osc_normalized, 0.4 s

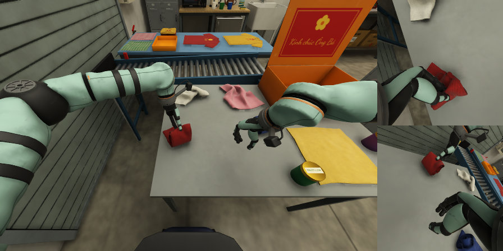R 437 -185 110, -22 -14 -97, 79 55 -26, 26, tips 12 20 104, 17 59 105, 3 59 105. L 529 37 75, -68 -38 -63, -55 -30 78, 1, tips 12 -27 106, 18 -40 105, 4 -41 105. Base. Head 0 36. Camera 213 -1 474, 64 0 -77, 0 -100 0

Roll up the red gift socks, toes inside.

[0.000, 0.000, 0.000, 0.000, 0.000, 0.000, 0.36, 0.000, 0.000, 0.000, 0.000, 0.000, 0.000, 0.000, 0.000, 0.000, 0.144, 0.163, -0.137, -0.128, 0.199, 0.172, 1.00, 0.000, 0.000, 0.000, 0.000, 0.000, 0.000, 0.000, 0.000, 0.000, 0.000, 0.000, 0.000, 0.000, 0.000]
